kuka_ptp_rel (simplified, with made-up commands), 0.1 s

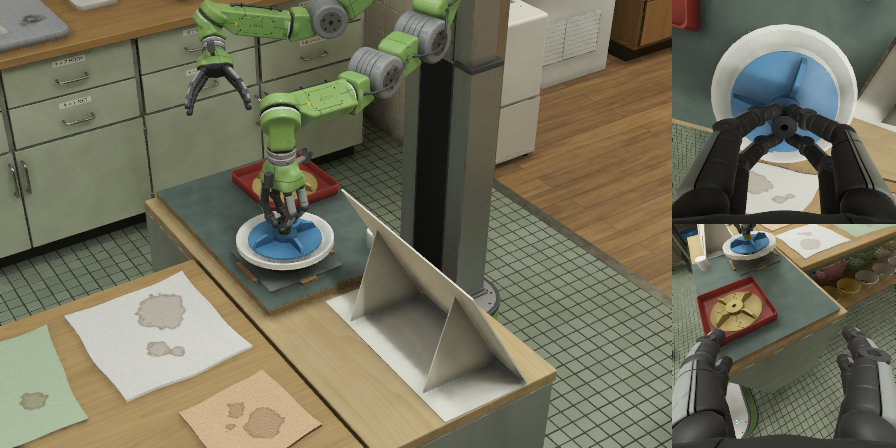R joints 21 -28 72 58 91 -113 53, 516 -146 155, 36 72 -59, 88 -48 -5, 126, tips 18 -74 147, 18 74 147, -18 74 147, -18 -74 147. L joints 16 35 34 31 44 -125 -46, 633 354 124, 0 0 -100, -28 96 0, 4, tips 19 10 145, 18 -10 145, -18 -8 145, -18 9 146. Torso joints 737. Base. Camera 1585 1969 1353, -46 -69 -55, -83 56 0

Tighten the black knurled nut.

L: PTP_REL {A1 -0.02, A2 0.06, A3 -1.17, A4 1.70, A5 0.37, A6 -0.67, A7 -12.32}
L: GRIP(0.0)
